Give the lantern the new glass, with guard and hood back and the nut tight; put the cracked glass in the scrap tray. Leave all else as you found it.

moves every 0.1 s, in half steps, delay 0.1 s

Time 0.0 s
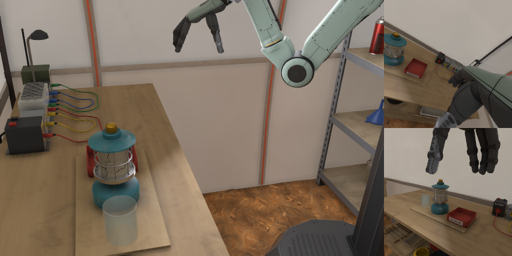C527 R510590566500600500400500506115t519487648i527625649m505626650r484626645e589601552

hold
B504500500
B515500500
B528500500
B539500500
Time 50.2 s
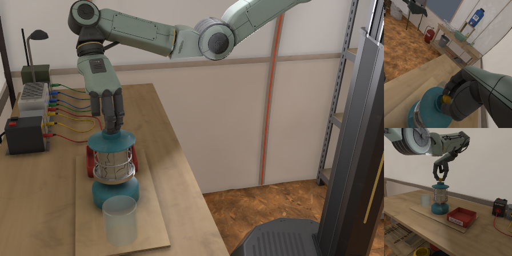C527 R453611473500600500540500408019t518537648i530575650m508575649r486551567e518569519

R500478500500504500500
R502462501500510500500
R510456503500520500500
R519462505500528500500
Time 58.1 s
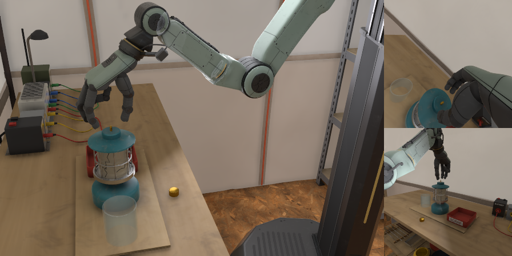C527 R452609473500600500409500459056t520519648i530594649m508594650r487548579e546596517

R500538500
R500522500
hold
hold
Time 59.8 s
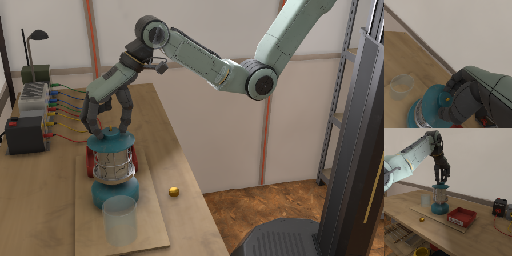C527 R452616473500600500409500459040t520526649i531586650m508585650r487549573e549598518

R500496500r500501497
R500478500
R500456500r500501497
R500436500
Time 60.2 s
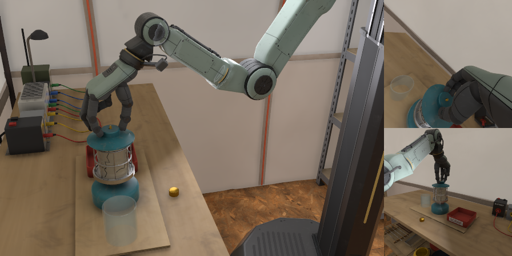C527 R452613473500600500409500459040t520526649i531586650m508585650r487550570e548597518

R501424502
R510426511r500501499
R521438522
R537472539
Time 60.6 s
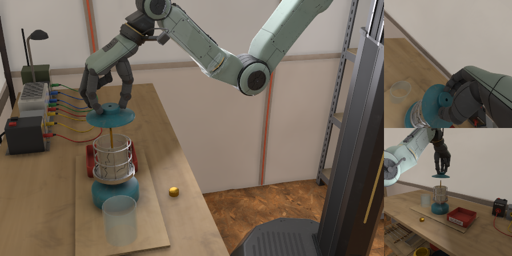C527 R454597474499600500409500459040t520526649i531586650m508585650r487551568e543593516

R550508552
R560536563
R563550566
R563558566
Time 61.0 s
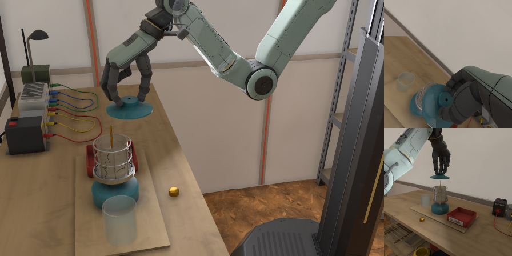C527 R465600486499600500409499459040t520526649i531586650m508585650r487551567e550599522

R562562564
R557568560
R552574555
R545582549
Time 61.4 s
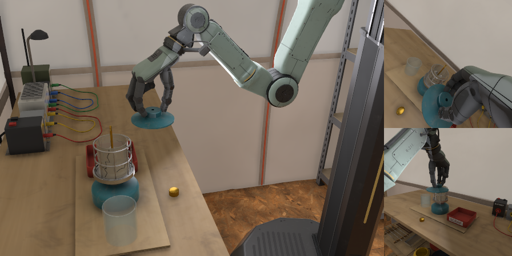C527 R479615500499600500409499459040t520526649i531586650m508585650r487551567e569609531

R539588541
R531596531
R523600523
R515604514
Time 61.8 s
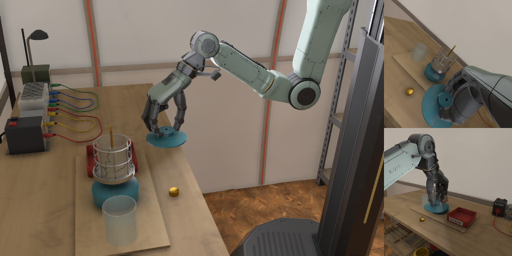C527 R487635509500600500409500459040t520526649i531586650m508585650r487551567e588613536

R508600508
R503580505500502500500
R501556502
R502528501
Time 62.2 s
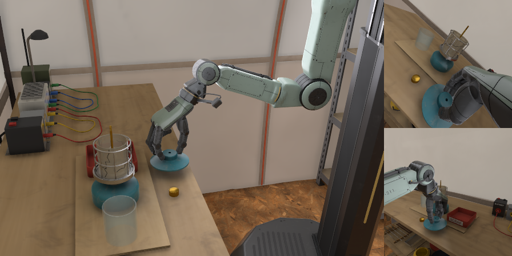C527 R488655510501600500408500460040t520526649i531586650m508585650r487551567e597614538

R501506498
hold
hold
hold
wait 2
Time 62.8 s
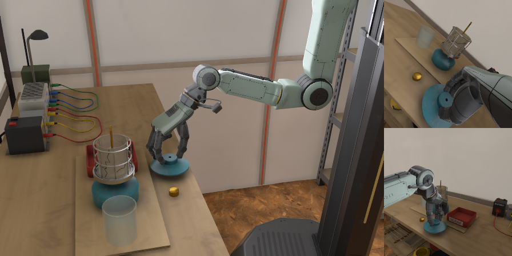C527 R488658510500600500408500460040t520526649i531586650m508585650r487551567e598614538

R501514502t502512497
R503526505
R503526503
R500520500t500509499i499495499m500496499
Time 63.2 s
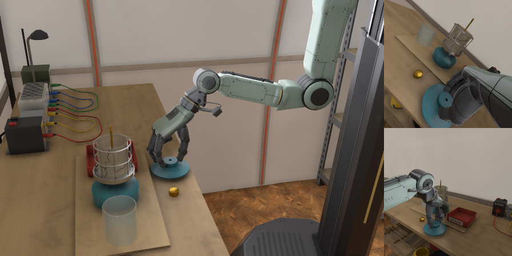C527 R489661511500600500408500460040t520526648i531586650m508585650r487551567e599614538

R500512500t500503500i500498500m500499500
Rt499500500i500501500m500501500
Rt499500500
Rt500499500i500501500m500501500
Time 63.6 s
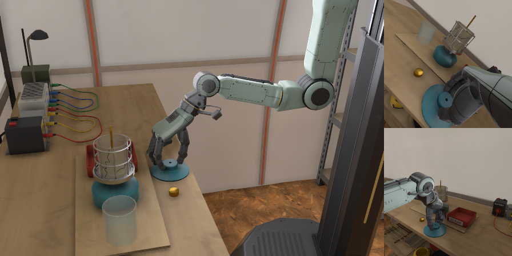C527 R489663511500600500408500460042t520525649i531587650m508586650r487551567e599614538

Ri500501500m500501500
Rt500497500i500503500m500503500
Rt500493500i500506500m500507500r500499503
Rt500494500i500506500r500498507
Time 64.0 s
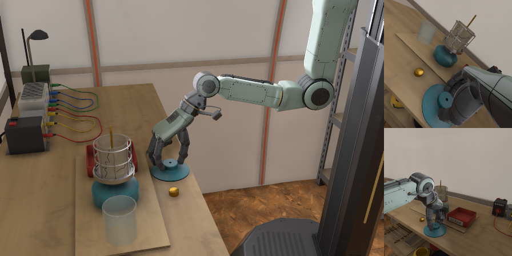C527 R489663511500600500408500460047t520523649i531589650m508589650r487551568e599614538

Rt500497500r500497508
Rr500499507
Rr500500505
Rr500500503
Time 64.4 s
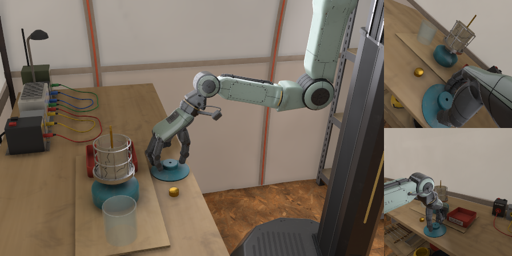C527 R489663511500600500408500460057t520518649i531594650m508594650r487549577e599614538

Rr500500502
hold
hold
R500478500t500497500i500503500m500503500
R500452500t500493500i500506500m500507500
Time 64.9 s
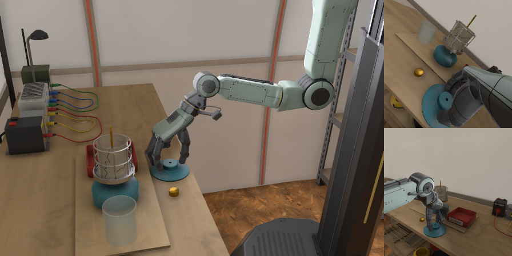C527 R489663511500600500408500460057t520518649i531594650m508594650r487549580e599614538

R500426500t500490500i500509500m500510500
R499406498t500489500i500510500m500511500
R495396495t500489500i500511500m500511500
R490396491t500489500i500511500m500510500
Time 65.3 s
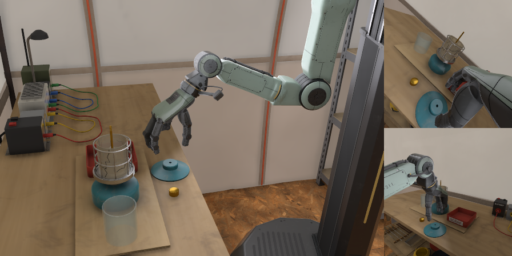C527 R488645510499600500408499460080t520506649i531606650m508606650r487549580e597614538

R482396483t500489500i500511500m500510500
R476400475t500492500i500508500m500508500
R466406464
R458416456
